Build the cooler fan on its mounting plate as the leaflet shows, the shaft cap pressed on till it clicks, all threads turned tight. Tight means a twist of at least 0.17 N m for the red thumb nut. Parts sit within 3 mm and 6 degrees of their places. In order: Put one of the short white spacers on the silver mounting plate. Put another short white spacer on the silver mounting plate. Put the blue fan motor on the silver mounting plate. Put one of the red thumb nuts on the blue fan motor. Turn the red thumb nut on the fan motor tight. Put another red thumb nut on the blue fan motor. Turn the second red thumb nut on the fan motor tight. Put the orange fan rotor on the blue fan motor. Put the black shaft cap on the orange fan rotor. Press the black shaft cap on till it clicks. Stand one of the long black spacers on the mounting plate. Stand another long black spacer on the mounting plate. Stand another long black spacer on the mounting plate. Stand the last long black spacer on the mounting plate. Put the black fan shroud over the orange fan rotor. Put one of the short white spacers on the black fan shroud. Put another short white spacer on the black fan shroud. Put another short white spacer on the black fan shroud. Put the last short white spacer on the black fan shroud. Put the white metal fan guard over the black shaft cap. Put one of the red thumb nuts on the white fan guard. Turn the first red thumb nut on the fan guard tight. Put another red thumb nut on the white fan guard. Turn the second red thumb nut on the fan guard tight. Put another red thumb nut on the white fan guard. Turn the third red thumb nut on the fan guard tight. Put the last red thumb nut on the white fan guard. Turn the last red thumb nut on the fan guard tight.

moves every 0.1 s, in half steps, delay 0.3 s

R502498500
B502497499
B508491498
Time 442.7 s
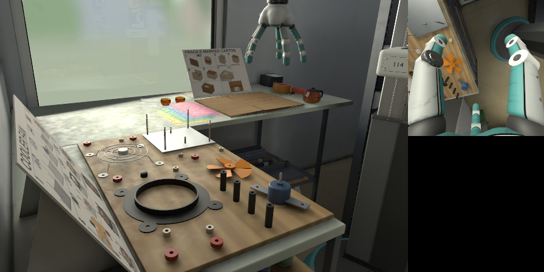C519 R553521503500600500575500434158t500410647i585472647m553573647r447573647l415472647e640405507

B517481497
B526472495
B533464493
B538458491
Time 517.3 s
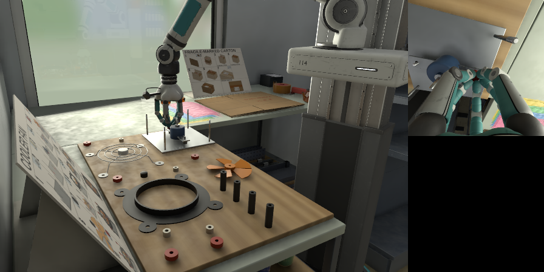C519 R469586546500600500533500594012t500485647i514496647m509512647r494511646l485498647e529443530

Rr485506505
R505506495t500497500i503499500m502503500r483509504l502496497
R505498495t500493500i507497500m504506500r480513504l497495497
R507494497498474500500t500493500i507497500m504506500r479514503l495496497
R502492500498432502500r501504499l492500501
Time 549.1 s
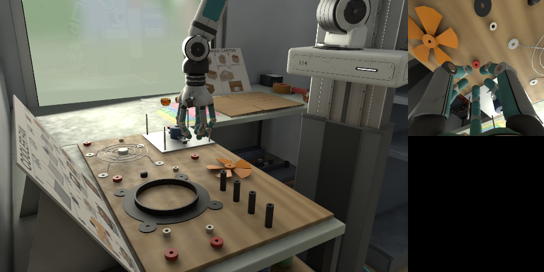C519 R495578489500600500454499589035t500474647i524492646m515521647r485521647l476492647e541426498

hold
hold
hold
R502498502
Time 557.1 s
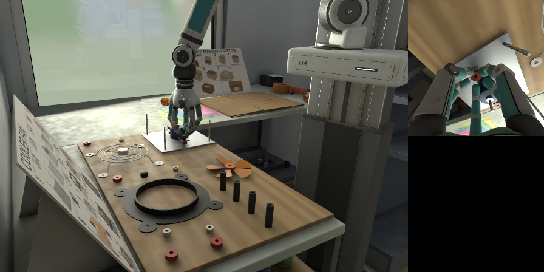C519 R485584518500600500433500574023t500481646i519494646m512516647r488516646l482494646e534433515

R502498500500394500500t500499500i500501500m499499500r501500500l501500500
R502498500500396500500t500505498i492503496m495493496r505493496l508503496
R502498500500396500500t500501500i499500500m499499500r500499500l501500500
R502498500500394500500t500503499i496501498m497496498r502496498l504502498
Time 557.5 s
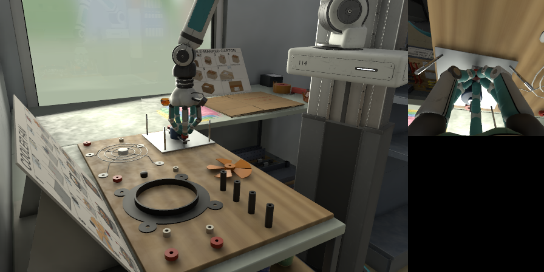C519 R485584518500600500400500506015t500485646i515495646m509512647r491513646l485495646e534433515

R502498500500394500500t500509495i487504492m491488492r508489492l513504492
R502498500500394500500t500516489i478507484m486481483r514481484l522507484
R502498500500396502500t500511493i484506489m490486488r510486489l516505489
R502498500500396502500t500504498i494503497m496494496r504494497l506502497
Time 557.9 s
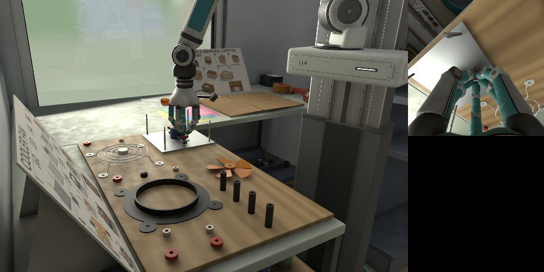C519 R485584518500600500425500434006t500488645i511496644m506508644r493509644l490497644e534433515

R502498500500394500500t500497501i503500501m502502501r498501501l497500501
R502498500500394500500i503500501m501501501r498501501l497500501
R502500500500394500500t500497502i505500503m503504503r497503503l494499503
R504498501500396500500t500499500i502500500m500500501r499500500l499500500
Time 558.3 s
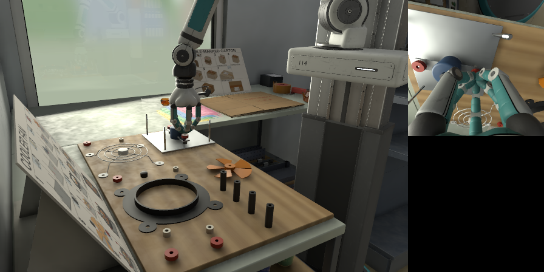C519 R485584518500600500492500400006t500488645i510496644m506507644r493509644l491497644e534433515

R504498501500396502500t500506497i492503495m494492494r506492494l509503495
R502498500500394502500t500514492i481506488m488483486r512483487l519506487
R502498500500394500500t500515491i480507486m487482484r513483485l520507485
R502504500500418500500t500507496i490504494m493491493r507490493l511504493
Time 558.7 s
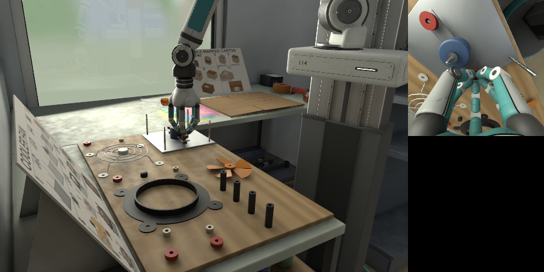C519 R485584518500600500556500417010t500486645i513496645m507510646r491510646l487496645e534433515

R502516500500460500500t500499500i500501500m498498499r501498499l501501500
R502518500500512500500t500497501i504500502m501502501r498501501l497500502
R502510500500564500500l497500501
R504508501500598500500t500504498i494503496m496494496r504494496l506503496
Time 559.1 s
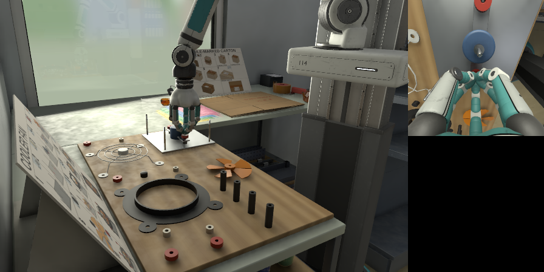C519 R485586518500600500595500469004t500489644i510496643m505507644r493508644l491497644e533434515

R504508501500610500500t500512493i485506489m490487489r510486489l515505489
R502508500500610500500t500517489i478508483m486481483r514481483l522508483
R502506500500610500500i479508485
R504506499500610500500
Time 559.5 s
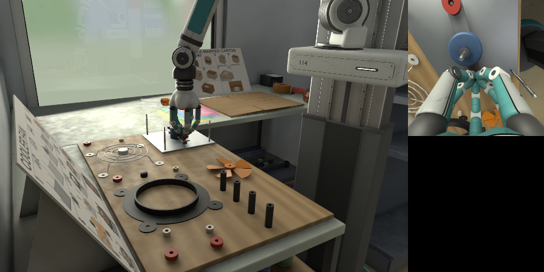C519 R485586518500600500562500422004t500488644i510496643m505506643r493508643l491497643e533434515

R504504499500610500500l519507485
R504504499500610498500i480508485r514482485l520507485
R502504498498610500500
R502504498498610500500
